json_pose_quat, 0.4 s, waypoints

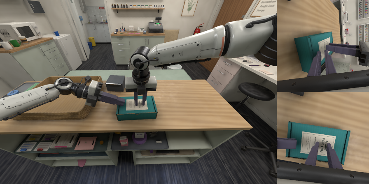R 491 -8 73, 14 1 -99, 7 -100 0, 27. L 485 87 84, 7 -88 -46, 3 -46 89, 12. Base. Head 0 41. Camera 154 0 446, 75 0 -66, 0 -100 0
{"right": {"position": [0.491, -0.008, 0.073], "rotation": [0.003, -0.997, -0.035, -0.069], "gripper": 0.027}, "left": {"position": [0.485, 0.087, 0.084], "rotation": [0.519, 0.854, 0.032, 0.021], "gripper": 0.012}, "base": [0.000, 0.000, 0.000], "head": [0.001, 0.720]}

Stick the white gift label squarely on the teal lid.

{"right": {"position": [0.490, 0.013, 0.099], "rotation": [-0.001, -0.997, -0.039, -0.070]}, "left": {"position": [0.479, 0.136, 0.113]}, "head": [0.003, 0.721]}
